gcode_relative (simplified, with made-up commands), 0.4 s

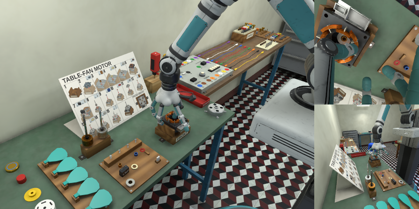R 515 163 125, 0 0 -100, 42 91 0, 59, tips 0 -37 146, 112 -36 130, 22 30 147, -23 31 146, -112 -36 129. Base. Camera 5 819 761, 54 -62 -57, -74 -68 4

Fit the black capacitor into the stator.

G91 G1 X-5.7 Y92.2 Z-13.6 A-0.2 B0.0 C8.7 S44.8
M100 (thumb) 0.0 7.4 -3.0
M100 (index) -2.1 0.0 1.7
M100 (middle) -4.2 -4.3 -2.0
M100 (ring) 2.4 -4.5 -2.0
M100 (little) 1.6 0.6 1.4
